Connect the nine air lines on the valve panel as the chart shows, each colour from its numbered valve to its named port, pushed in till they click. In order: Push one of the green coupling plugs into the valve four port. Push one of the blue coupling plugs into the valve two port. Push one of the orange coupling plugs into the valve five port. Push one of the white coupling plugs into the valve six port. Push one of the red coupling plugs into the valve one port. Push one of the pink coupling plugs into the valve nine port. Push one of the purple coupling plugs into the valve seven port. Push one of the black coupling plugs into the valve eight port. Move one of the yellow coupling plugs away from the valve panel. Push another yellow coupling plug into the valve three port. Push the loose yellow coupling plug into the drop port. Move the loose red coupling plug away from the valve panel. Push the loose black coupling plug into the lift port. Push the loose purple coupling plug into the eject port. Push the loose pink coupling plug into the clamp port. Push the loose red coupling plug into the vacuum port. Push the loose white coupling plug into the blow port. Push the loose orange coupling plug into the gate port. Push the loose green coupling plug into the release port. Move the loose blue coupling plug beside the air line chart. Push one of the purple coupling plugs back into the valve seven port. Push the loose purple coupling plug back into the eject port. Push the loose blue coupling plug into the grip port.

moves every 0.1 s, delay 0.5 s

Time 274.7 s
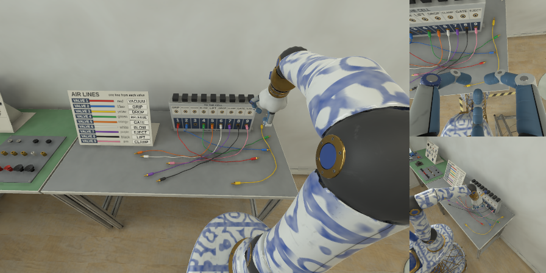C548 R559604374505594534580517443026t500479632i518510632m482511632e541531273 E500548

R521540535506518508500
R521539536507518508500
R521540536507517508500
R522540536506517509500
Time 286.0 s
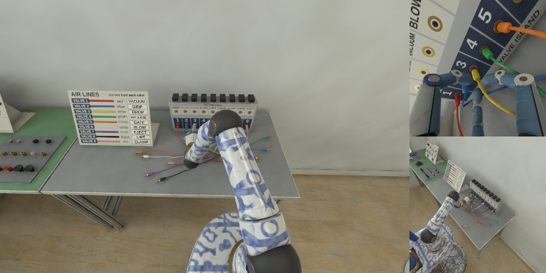C548 R488670418502521598500598479023t500481633i517511633m484509632e516583337 E500548

Rt500504500i495497500m504498500
Rt500504500i495497500m504498500
Rt500505500i495497500m504498500
Rt500505500i495497499m504498500
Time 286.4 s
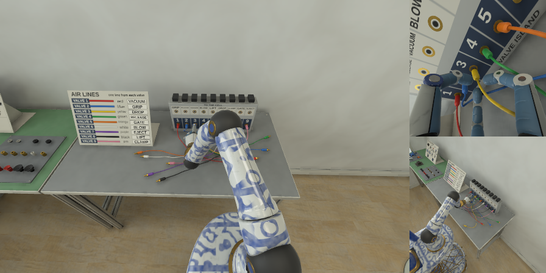C548 R488670418502521598500598479020t500483633i516509633m484509632e516584337 E500548

Rt500505500i495497499m504498500
Rt500505500i495497500m504498500
Rt500506499i495497499m505497499
Rt500503499i498499499m501499499
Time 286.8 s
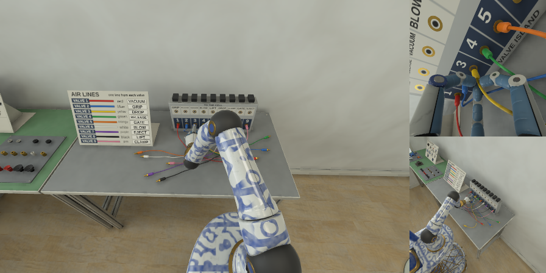C548 R488670418502521598500598479008t500489633i510506633m489506633e516584337 E500548

R501499504t500511491i486492488m514492489
R501499508t500519483i476486475m524486476e508504504
R501499510t500524476i471482464m529483465e511504505
R502499511i471483466m529483467e510504504
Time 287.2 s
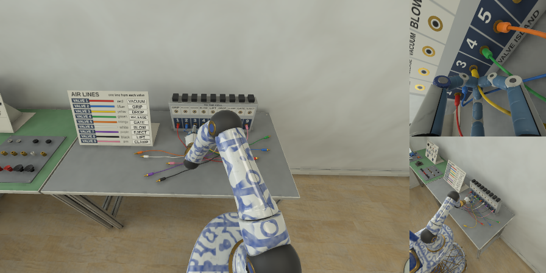C548 R488670418502521598500598479001t500493634i507504634m492505634e516584337 E500548

R502499512t500523479m528483469e507503503
R502499513i472483468
R502499515
R502499516
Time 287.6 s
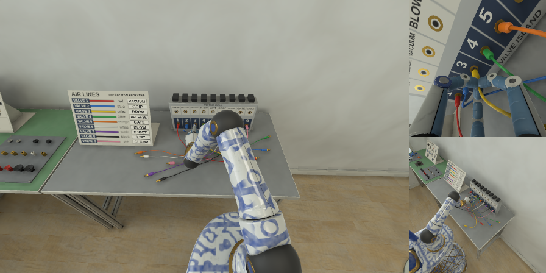C548 R488670420502521598500598479000t500495633i506505632m493505632e517584338 E500548

R502500512
hold
hold
hold
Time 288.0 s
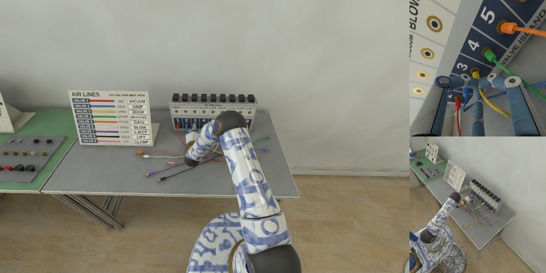C548 R488669422502521598500598479000t500495632i505505632m493505631e519585339 E500548

hold
hold
hold
hold
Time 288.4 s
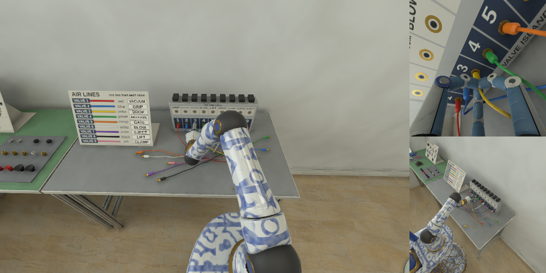C548 R488669423502521598500598479000t500495632i505505631m493505631e520585340 E500548

R502500506t500520482i475484472m526484473
R502500502t500508491i487490486m514491487
R501500500t500491499i505501498m497501498
R501499499t500484501i513506501m489505501
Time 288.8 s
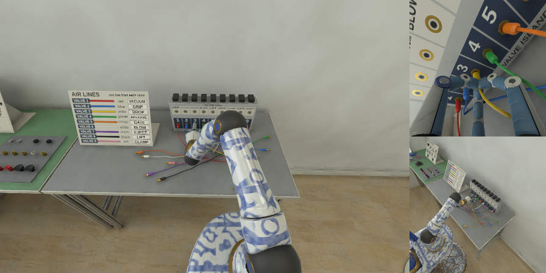C548 R488669423502521598500598479000t500495632i505505631m493505631e520585340 E500548

R500499498t500483503i514508503m487507503
R500497495t500490502i513508503m487506504
R499490489t500498500i509505501m495502501
R500480482499499499500i506503501m500500501
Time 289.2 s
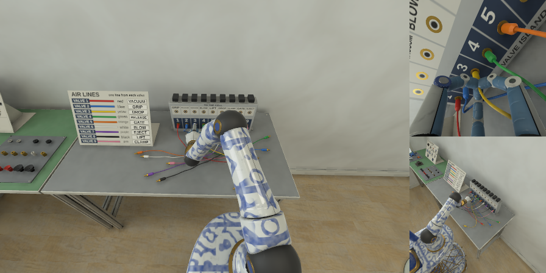C548 R488669421502521598500598479000t500494631i506504631m493505631e520585339 E500548

R502473470499498497500m502499500
R506470461498496493500i501500500
R511478461497492485500i496498500
R518488468495487478500i495497499
